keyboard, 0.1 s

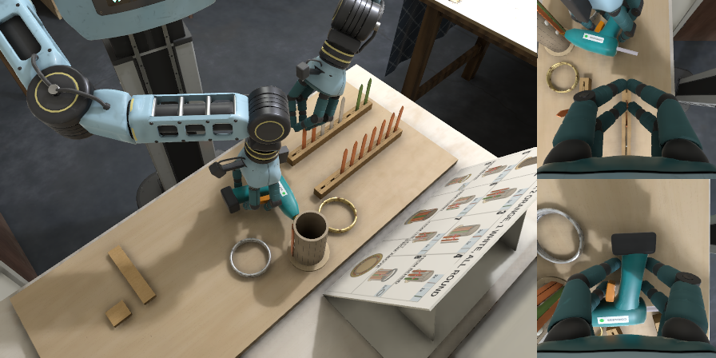R -52 714 458, -16 99 -3, -41 -4 91, 28, tips 19 -15 131, 19 30 131, -19 27 131, -19 -31 130. L 47 649 585, -41 84 -36, -65 0 76, 0, tips 19 6 130, 19 -6 131, -19 -6 131, -19 9 131. Base. Camera 777, -2 82 57, 100 3 0

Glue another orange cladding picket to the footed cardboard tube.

R> x15 index 0 2 0 middle 0 2 0 ring 0 -1 -1 L> d2 r10 s11 k2 e1 l1
